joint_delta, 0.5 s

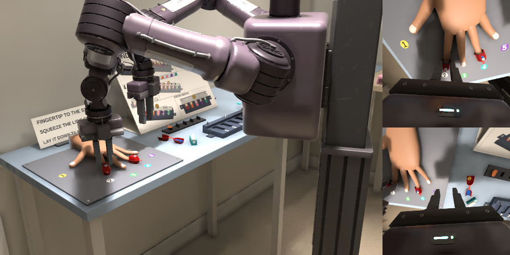R joints 121 18 -115 101 -70 25 0, 461 -51 106, 0 0 -100, -15 -99 0, 31. L joints 115 27 -124 97 -66 19 -69, 502 139 42, 0 0 -100, -73 -68 0, 19. Torso joints 621. Base. Camera -54 988 493, 31 -88 -34, -95 -33 -3

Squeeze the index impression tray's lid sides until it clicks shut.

L490497498495506494500495 B500500500
